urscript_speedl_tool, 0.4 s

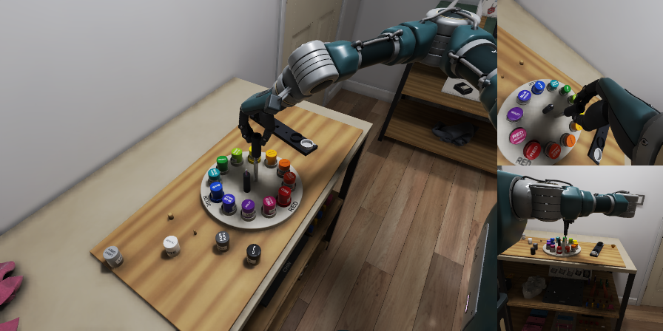R 14 437 529, 0 100 0, -82 0 57, 15, tips 15 32 124, 24 62 125, 7 61 125, -10 43 56, -22 42 51. Base. Camera 609, -1 71 71, 100 1 0

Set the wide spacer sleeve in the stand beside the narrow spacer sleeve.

speedl(in_tool([0.000, 0.001, 0.026, -0.01, -0.02, -0.02]), a=5)
rq_move(255)
set_thumb([0.000, 0.000, 0.000])
set_index([0.000, 0.000, 0.000])
set_middle([0.000, 0.000, 0.000])
set_ring([0.000, 0.000, 0.000])
set_little([0.000, 0.000, 0.000])
set_base([0.000, 0.000, 0.000])
